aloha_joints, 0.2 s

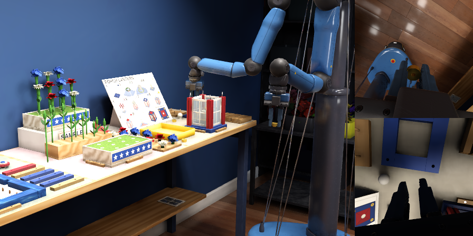R joints 34 14 85 -13 -95 -91, 429 -512 959, -8 -22 -97, -83 55 -6, 21. L joints 27 -2 114 0 -109 30, 387 371 1008, 6 2 -100, 83 -55 3, 23. Torso joints 845. Base. Camera 1296 2061 1425, -28 -94 -21, -96 28 0
[0.471, -0.039, 1.997, 0.004, -1.898, 0.518, 0.25, 0.592, 0.242, 1.477, -0.231, -1.658, -1.596, 0.22, 0.845, 0.000, 0.000, 0.000]

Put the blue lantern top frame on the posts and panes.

[0.470, -0.039, 1.997, 0.004, -1.898, 0.518, 0.00, 0.689, 0.293, 1.300, -0.244, -1.581, -1.518, 0.52, 0.845, 0.000, 0.000, 0.000]
